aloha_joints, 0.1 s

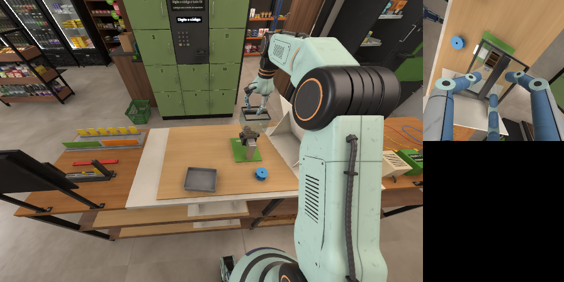R joints 4 32 60 0 83 -5, 592 -43 1173, 0 0 -100, 100 1 0, 49, tips 0 -33 146, 28 16 147, -28 16 147. Torso joints 308. Base. Head -4 48. Camera 49 205 1559, 67 -4 -74, -7 -100 0
[0.073, 0.563, 1.039, 0.005, 1.444, -0.079, 0.34, 0.000, -0.033, 0.146, 0.028, 0.016, 0.147, -0.028, 0.016, 0.147, 0.308, 0.000, 0.000, 0.000, -0.067, 0.833]

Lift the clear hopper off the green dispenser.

[0.072, 0.564, 1.096, 0.005, 1.382, -0.080, 0.35, 0.000, -0.034, 0.147, 0.028, 0.017, 0.147, -0.028, 0.017, 0.147, 0.308, 0.000, 0.000, 0.000, -0.068, 0.833]
